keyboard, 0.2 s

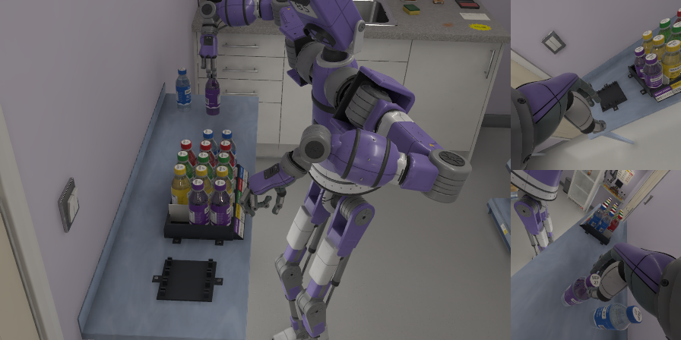R -138 912 1916, 0 100 -1, -3 -1 -100, 24, tips 16 27 124, 24 67 125, 6 67 125, -10 40 63. L 41 838 1025, 0 100 0, 100 0 5, 39, tips 15 -20 124, 24 -74 125, 6 -74 125, -10 -40 66. Base. Camera 1082, 1 58 82, 100 -3 0

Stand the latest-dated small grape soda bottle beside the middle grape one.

R> r1 x15 thumb -1 1 0 index 0 -3 -1 middle 0 -2 0 ring 0 0 -2
